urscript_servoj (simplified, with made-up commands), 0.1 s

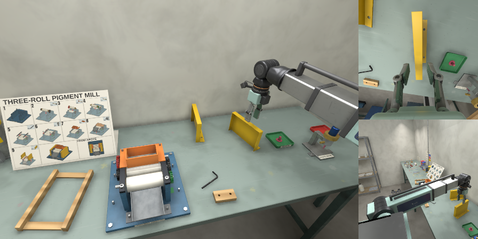R joints 79 93 97 97 0 -93 -5, 176 -641 159, 0 0 -100, -96 -27 0, 42. Torso joints 715. Base. Camera 666 -21 648, -19 -79 -58, -98 22 1
servoj([1.3776, 1.6200, 0.097, 0.097, 0.0022, -1.6162, -0.0838])
rq_move(143)
set_torso([0.715])
set_base([0.000, 0.000, 0.0000])

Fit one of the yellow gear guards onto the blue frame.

servoj([1.3775, 1.6123, 0.096, 0.096, 0.0019, -1.6084, -0.0833])
